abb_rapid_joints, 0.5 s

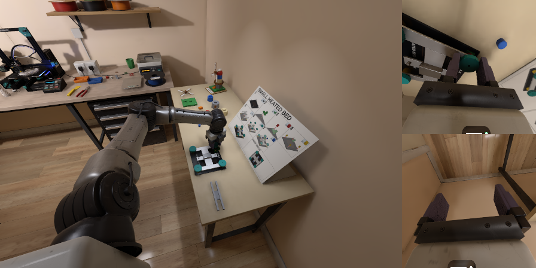R joints 68 38 -78 134 77 -100 92, 351 -121 937, 0 0 -100, -1 100 0, 94. L joints 26 78 -40 91 79 -77 -67, 420 583 841, 0 0 -100, 97 25 0, 37. Torso joints 390. Base. Head 73 45. Camera 184 78 1463, 21 68 -70, 96 -29 0
T_ROB_R: MoveAbsJ [68.4,38.4,-77.9,133.7,76.5,-100.5,91.7], vmax, fine, tool0;
T_ROB_R: g_MoveTo 94.0;
T_ROB_L: MoveAbsJ [25.9,78.4,-39.7,90.6,79.1,-77.1,-67.3], vmax, fine, tool0;
T_ROB_L: g_MoveTo 36.6;
Set_torso [390.1];
Set_base [0.0,0.0,0.0];
Set_head [72.9,44.7];

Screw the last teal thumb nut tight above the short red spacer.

T_ROB_L: MoveAbsJ [26.7,78.6,-41.0,90.6,79.3,-76.5,-128.6], vmax, fine, tool0;
T_ROB_L: g_MoveTo 0.0;
